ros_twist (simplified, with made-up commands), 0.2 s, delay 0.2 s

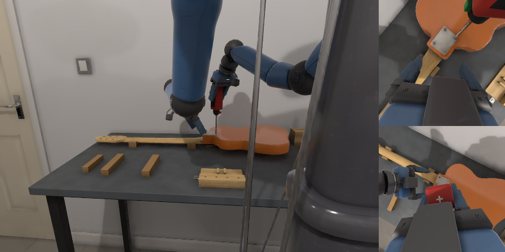R 607 174 243, 38 29 -88, 59 -80 -1, 46. L 593 259 102, 24 -44 -87, -88 -47 0, 94. Base. Camera -389 195 391, 96 10 -27, 10 -100 -2

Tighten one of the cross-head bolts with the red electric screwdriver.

right_twist: {linear: {x: 0.000, y: 0.000, z: 0.000}, angular: {x: 0.00, y: 0.00, z: 0.00}}
right_gripper: {position: 0.036}
left_twist: {linear: {x: 0.000, y: 0.000, z: 0.000}, angular: {x: 0.00, y: 0.00, z: 0.00}}
left_gripper: {position: 0.094}
cmd_vel: {linear: {x: 0.000, y: 0.000}, angular: {z: 0.00}}
